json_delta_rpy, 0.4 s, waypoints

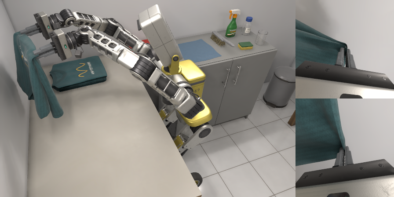R 663 -245 1260, 97 22 -10, 9 3 100, 4. L 616 -37 1261, 97 23 -9, 8 2 100, 7. Base. Camera 511 852 1748, -27 -68 -68, -93 38 -1

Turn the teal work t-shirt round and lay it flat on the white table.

{"right": {"position": {"x": -0.2, "y": -0.2, "z": 0.2}, "rotation": {"roll": 0.1, "pitch": -0.1, "yaw": 0.0}, "grip": 0.02}, "left": {"position": {"x": -0.2, "y": -0.2, "z": 0.1}, "rotation": {"roll": 0.0, "pitch": -0.1, "yaw": 0.1}}, "base": {"forward": 0.0, "left": 0.0, "turn_left": -2.6}}
